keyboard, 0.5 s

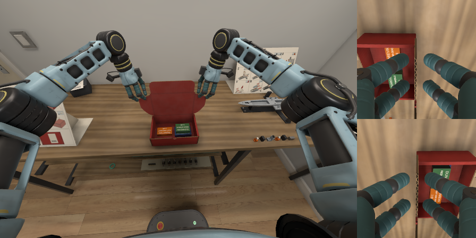R 117 341 466, -20 98 -1, 6 0 -100, 16, tips 18 -15 131, 19 17 131, -19 16 131, -19 -16 131. L -176 342 449, 20 98 1, -6 0 100, 16, tips 19 16 131, 19 -16 131, -19 -16 131, -19 16 131. Base. Head -4 48. Camera 1367, 0 75 67, 100 0 0

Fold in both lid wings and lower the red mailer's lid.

R> a5 f26 s1 x14 thumb 0 0 1 index 0 -1 1 middle 0 1 1 ring 0 -1 1 L> d5 f25 x5 thumb 0 -2 1 index 0 3 0 middle 0 3 0 ring 0 -3 0
